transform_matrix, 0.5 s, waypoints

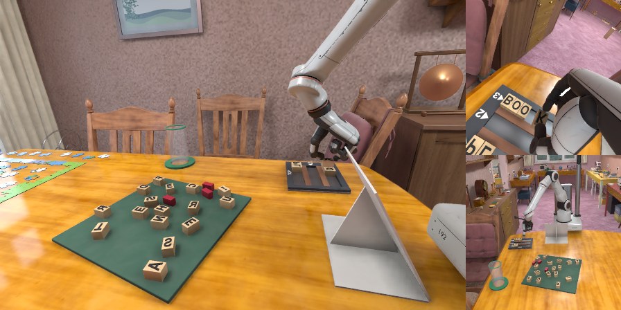R 330 -407 78, 13 -19 -97, -99 -12 -11, 16, tips 24 40 155, 24 90 157, 9 64 89, -15 61 80, -31 59 73. Base. Camera 471 361 376, 23 -91 -35, -97 -23 -4
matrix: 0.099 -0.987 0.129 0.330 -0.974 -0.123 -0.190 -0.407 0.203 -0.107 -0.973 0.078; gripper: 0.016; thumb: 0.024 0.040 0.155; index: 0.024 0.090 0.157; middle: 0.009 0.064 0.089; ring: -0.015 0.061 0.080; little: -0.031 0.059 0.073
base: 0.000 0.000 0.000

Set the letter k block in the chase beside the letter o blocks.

matrix: 0.032 -0.994 0.108 0.310 -0.978 -0.053 -0.200 -0.418 0.205 -0.099 -0.974 0.040; gripper: 0.001; thumb: 0.025 0.054 0.149; index: 0.026 0.077 0.151; middle: 0.009 0.064 0.090; little: -0.030 0.059 0.073
